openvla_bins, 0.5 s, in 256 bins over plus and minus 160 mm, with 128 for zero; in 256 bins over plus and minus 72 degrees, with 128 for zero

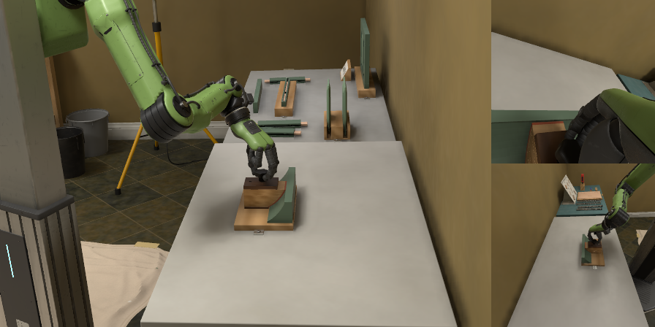R 41 22 1742, 5 93 37, 69 23 -68, 30, tips 15 23 125, 23 69 125, 7 68 125, -10 43 56. Base. Camera 771, -5 -93 -37

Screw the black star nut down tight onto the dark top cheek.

129 128 127 124 65 102 95 128 125 128 129 130 128 128 130 128 128 128 128 128 128 128
